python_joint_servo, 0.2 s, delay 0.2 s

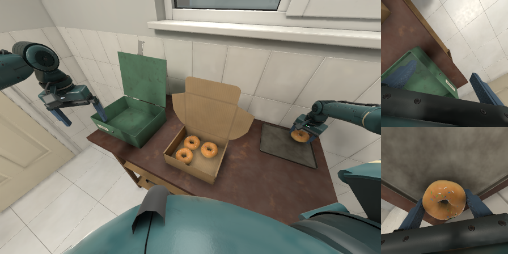R joints 78 69 -112 46 102 -55 46, 417 -697 35, 6 -19 -98, 93 36 -1, 77. L joints 94 46 -86 83 92 -97 37, 529 274 248, 0 0 -100, 0 100 0, 110. Torso joints 485. Base. Head -13 45. Camera 109 -19 556, 69 -16 -71, -22 -97 0
right.servo_j([1.361, 1.210, -1.963, 0.797, 1.784, -0.965, 0.804])
right.gripper.move(0.077)
left.servo_j([1.644, 0.801, -1.505, 1.445, 1.607, -1.695, 0.648])
left.gripper.move(0.110)
torso.move(0.485)
base.move(0.000, 0.000, 0.000)
head.move(-0.225, 0.785)

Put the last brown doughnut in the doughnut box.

right.servo_j([1.576, 1.443, -1.943, 1.289, 1.487, -1.118, 1.040])
left.servo_j([1.644, 0.801, -1.505, 1.444, 1.607, -1.695, 0.647])
